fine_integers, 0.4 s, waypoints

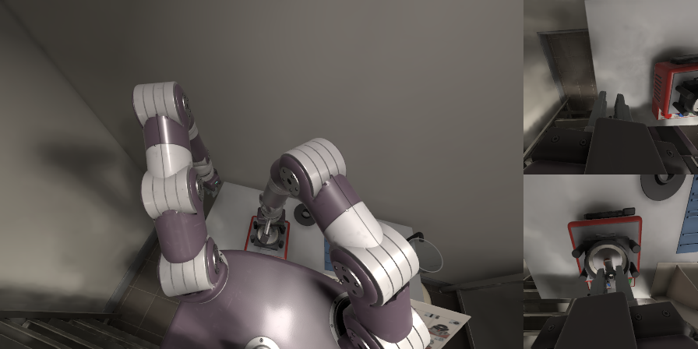R 298 69 220, 0 -1 -100, 20 -98 1, 19. L 367 341 251, 0 0 -100, -24 -97 0, 17. Base. Camera 12 23 965, 57 16 -81, 28 -96 0
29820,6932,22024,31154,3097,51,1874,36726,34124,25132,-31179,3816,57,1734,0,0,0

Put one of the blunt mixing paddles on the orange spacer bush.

29446,7742,21112,31318,2013,2,35,36793,34075,25123,-31181,3821,46,1734,15,0,-2
